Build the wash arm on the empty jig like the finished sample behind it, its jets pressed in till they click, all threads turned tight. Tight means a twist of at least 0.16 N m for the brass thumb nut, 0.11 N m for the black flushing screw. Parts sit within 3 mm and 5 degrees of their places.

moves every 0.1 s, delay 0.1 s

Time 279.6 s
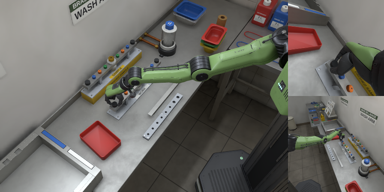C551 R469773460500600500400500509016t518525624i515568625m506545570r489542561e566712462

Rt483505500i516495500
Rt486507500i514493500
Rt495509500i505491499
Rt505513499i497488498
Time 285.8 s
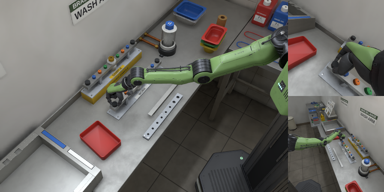C551 R469773460492598480407500537011t510528624i515564625m507544565r490541557e569718463

R502501502494508503500t511519495m500501499r499501499
R502501502495507502500
hold
Rt513519495r500501500
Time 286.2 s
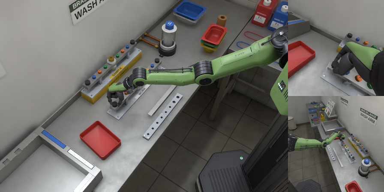C551 R469773459487596474411500546011t509528623i516564625m507545563r489542556e571721464

hold
Rt514519495i502482494
Rt508510498i501490497
Rt501501500i500499500
Rt500498500i500501500r500499500
Rt500497500i500502500
Rt501496500i500503500
Rt500497500
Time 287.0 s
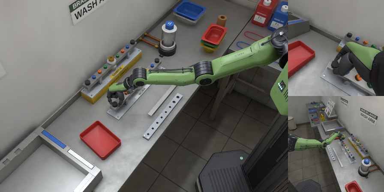C551 R470774460487596474412501547015t508526623i516567626m507545563r490543556e572722464

Ri500502500
R500499500500500501500
Rt503500500i500501499m500499504r500499504
Rt504500501i499501500m500498507r500498506
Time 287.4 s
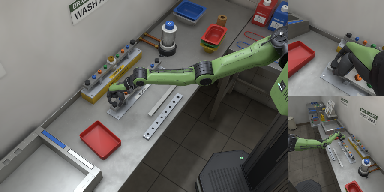C551 R470774460486596474412500547018t509524623i516569626m507545563r490542556e572722464

Rt505500501i499501500m500498507r501498506
Rm499500506r500499505
Rm499501504r500500504
R499500499501499499500t502500500m500500502
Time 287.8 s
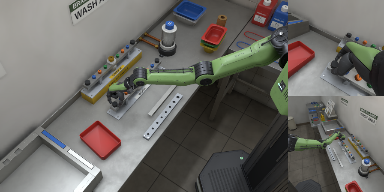C551 R470774460486595474412500547018t514524624i515570626m506543572r490540563e572722464

R499499499503495498500t501500500m500501502r500500502
R499499498506492497500
R499499499507491497500
R499500499507491497500
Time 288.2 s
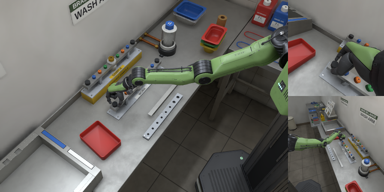C551 R469774460491597479408500540018t515523624i515570626m506544574r490540566e570720464

R499499498506491498500
R500499498506491498500
R500499499507490498500
R500500499507490498500
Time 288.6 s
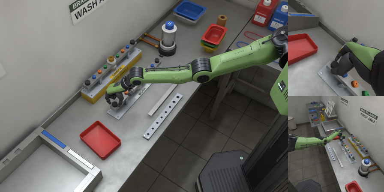C551 R469773460497599488404500527018t515523624i515570626m506544574r490540566e568716463

R499500498506491499500
R500500498506491499500
R500500499506491499500
R500499499505493500500
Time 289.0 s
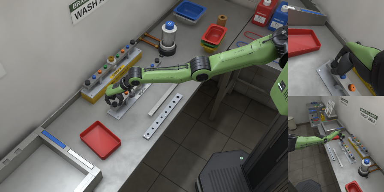C551 R469774460500600497401500513018t515523624i515570626m506544574r490540566e566713462

hold
hold
hold
Rt500505500i500494500
hold
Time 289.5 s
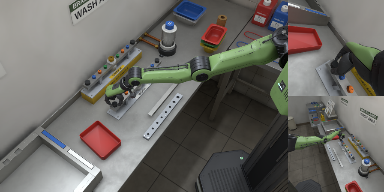C551 R469773459500600500400500508018t515524624i515570626m506544574r490540566e566712461

Rt500505500i500494500
Ri500496499
Rt501510497i501489497m500500498r500500498
Rt502518495i503483494m500500497r500500497
R500500500499502500500t502520493i503481493m500500497
R500500501497505500500t502521493i503480493m500500497r500500497
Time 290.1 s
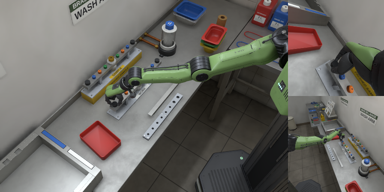C551 R469773460500600500400500508012t515528624i515565625m506544572r490540564e566712462

R500500501495508500500m500500497r500500497
R500500501494509501500m500500497
R501500501493510501500t503520494m500500497r500501497
R501500501493510501500
